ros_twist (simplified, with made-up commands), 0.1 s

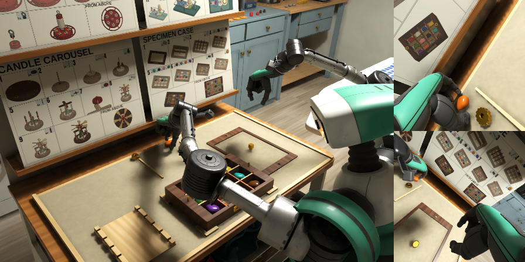R 580 -202 184, 2 1 -100, 100 0 2, 19, tips 15 23 124, 15 71 125, 6 43 74, -9 40 66, -21 39 59. L 780 44 27, 15 13 -98, -91 42 -9, 27, tips 15 -18 125, 15 -76 126, 7 -43 74, -10 -40 66, -21 -39 59. Base. Camera -51 763 709, 60 -62 -50, -72 -70 1

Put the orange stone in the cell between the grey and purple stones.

right_twist: {linear: {x: 0.000, y: 0.000, z: 0.000}, angular: {x: 0.00, y: 0.00, z: 0.00}}
right_gripper: {position: 0.019}
right_thumb: {thumb_x: 0.000, thumb_y: 0.000, thumb_z: 0.000}
right_index: {index_x: 0.000, index_y: 0.000, index_z: 0.000}
right_middle: {middle_x: 0.000, middle_y: 0.000, middle_z: 0.000}
right_ring: {ring_x: 0.000, ring_y: 0.000, ring_z: 0.000}
right_little: {little_x: 0.000, little_y: 0.000, little_z: 0.000}
left_twist: {linear: {x: -0.001, y: 0.003, z: -0.008}, angular: {x: 0.00, y: 0.00, z: 0.00}}
left_gripper: {position: 0.018}
left_thumb: {thumb_x: -0.001, thumb_y: -0.036, thumb_z: 0.000}
left_index: {index_x: 0.000, index_y: 0.030, index_z: 0.000}
left_middle: {middle_x: 0.000, middle_y: 0.000, middle_z: 0.000}
left_ring: {ring_x: 0.000, ring_y: 0.000, ring_z: 0.000}
left_little: {little_x: 0.000, little_y: 0.000, little_z: 0.000}
cmd_vel: {linear: {x: 0.000, y: 0.000}, angular: {z: 0.00}}
